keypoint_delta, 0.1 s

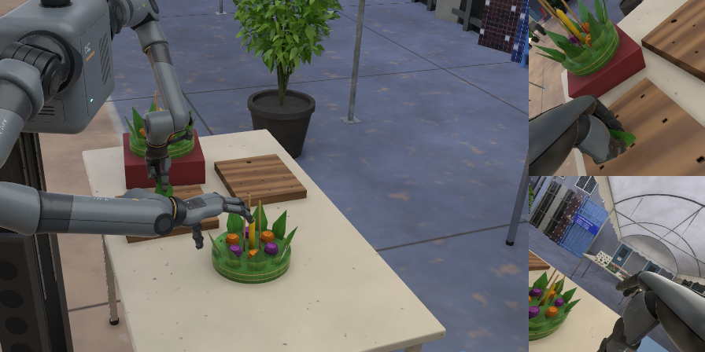R -73 766 1203, 39 86 33, 78 -50 39, 96, tips 17 -13 122, 29 106 123, 6 107 125, -18 107 121. L -273 943 1702, 12 94 -32, 32 -34 -88, 4, tips 17 -34 123, 24 -54 125, 6 -54 124, -13 -40 58. Base. Camera 1038, 1 47 88, 100 -3 0

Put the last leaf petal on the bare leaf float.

R500500500t500500500i500500500m500500500r500500500 L516484494501502505503499497t502485495i499508497m500506497r500499500 B500500500
